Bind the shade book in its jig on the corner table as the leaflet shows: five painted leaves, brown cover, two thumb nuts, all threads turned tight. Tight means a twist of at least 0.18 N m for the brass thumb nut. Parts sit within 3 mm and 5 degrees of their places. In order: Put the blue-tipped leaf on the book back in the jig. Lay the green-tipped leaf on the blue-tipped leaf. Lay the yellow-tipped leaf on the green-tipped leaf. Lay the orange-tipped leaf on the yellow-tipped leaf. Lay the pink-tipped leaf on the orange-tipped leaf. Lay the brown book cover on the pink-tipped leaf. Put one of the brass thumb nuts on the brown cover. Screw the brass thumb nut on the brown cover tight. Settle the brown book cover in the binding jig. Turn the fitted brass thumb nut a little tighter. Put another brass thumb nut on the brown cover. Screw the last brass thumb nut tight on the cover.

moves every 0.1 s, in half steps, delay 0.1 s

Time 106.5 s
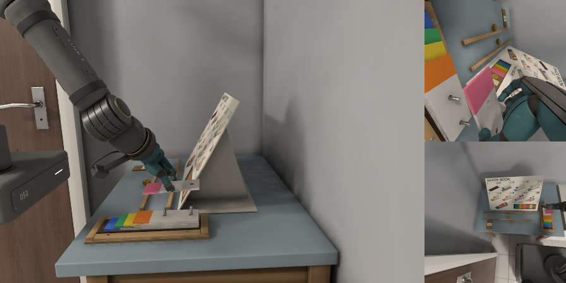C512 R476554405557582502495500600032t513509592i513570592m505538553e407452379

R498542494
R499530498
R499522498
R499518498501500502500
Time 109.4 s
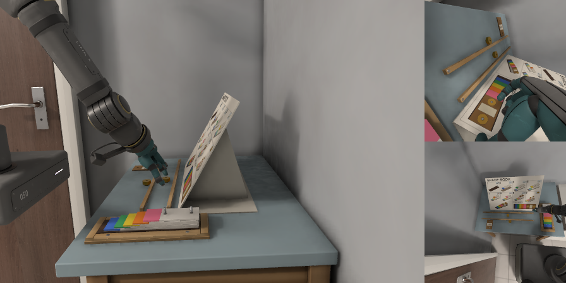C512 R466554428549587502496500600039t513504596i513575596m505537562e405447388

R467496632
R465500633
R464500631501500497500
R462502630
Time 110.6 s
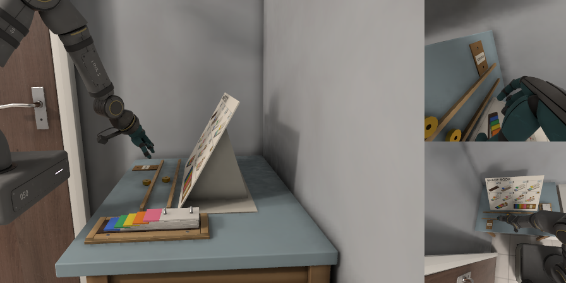C512 R445556494554584503495500600039t513504596i513575596m505537562e404450430

R453526623500500496500
R457530617
R463530600
R473526575
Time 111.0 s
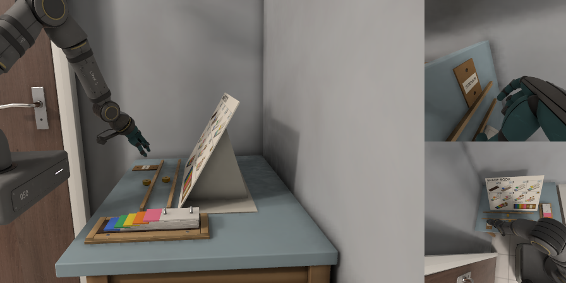C512 R438561514556583502496500600039t513504596i513575596m505537562e398458446

R484516542
R493506520
hold
hold
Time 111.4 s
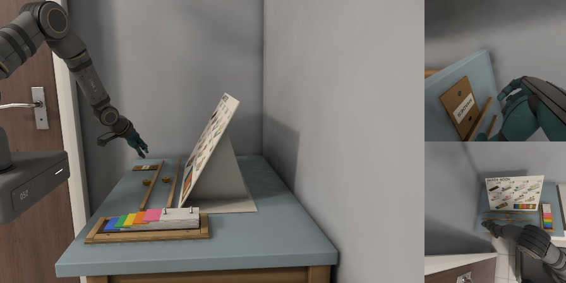C512 R435564522556583503496500600039t513504596i513575596m505537562e396461450

hold
R501500497
hold
R503500497
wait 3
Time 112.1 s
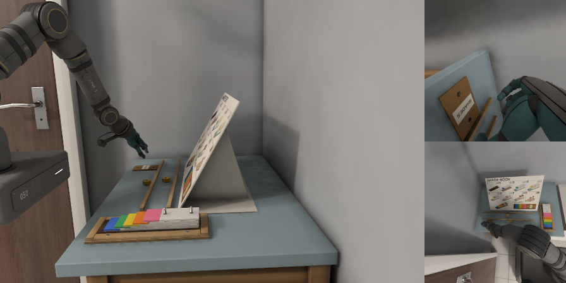C512 R435564522556583503496500600039t513504596i513575596m505537562e396461450

R501516497
R503534497
R503552497
R502556499e526540518
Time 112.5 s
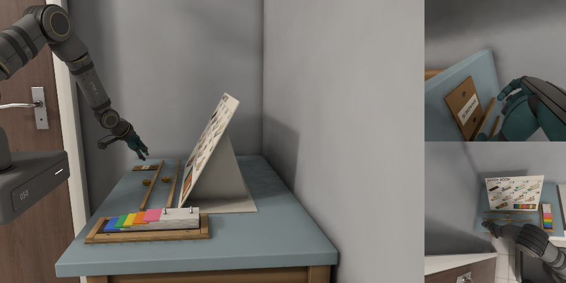C512 R435569522556583503496500600039t513504596i513575596m505537562e398464451

R502550499
R501542497
R501526497
hold
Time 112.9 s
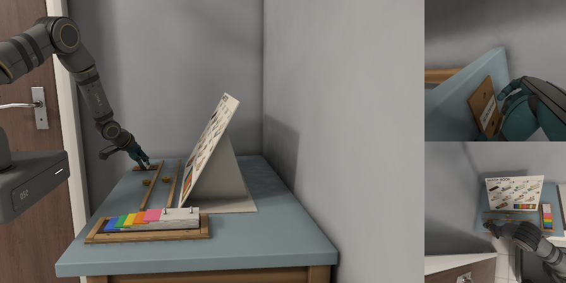C512 R435576522556583503496500600039t511504596i513575596m505537562e401470454

R499506498500498500500
Ri501499500
Rt503500500
Rt503503497i501496497
Rt503505495i501494495
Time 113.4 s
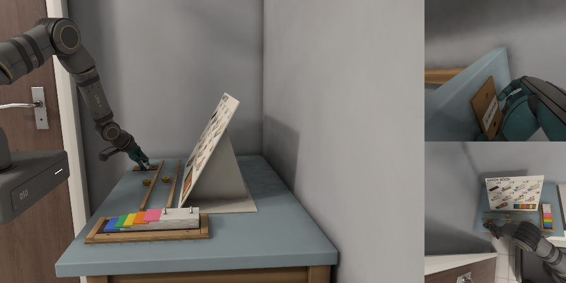C512 R435576522557582503495500600039t511504595i512574596m505537562e401470454

Rt502505496
Ri500498499
Rt500504500i500497501m500500499
Ri500496501m500500498
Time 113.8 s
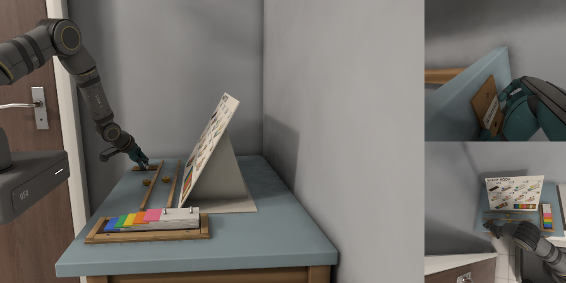C512 R435577522556582503495500600032t512509591i513571592m505537562e401470454

R501496497t501504500i501495500m500500497
R501476497
R501454497t501505499m500500498
R504428494i500495499m500500498
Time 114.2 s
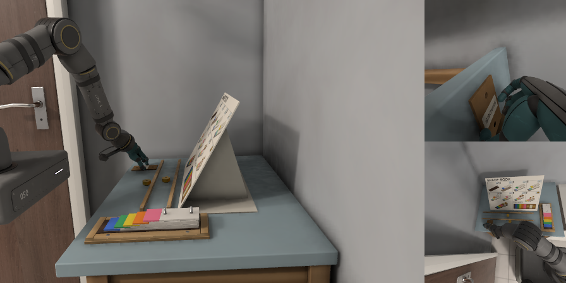C512 R435574522556583503495500600031t513509592i513570593m505537559e400468453

R507418485
R518426452t500506499i501493498m500500498
R533444417499502503500
R543462387500502504500t500507499i502492498m500500498
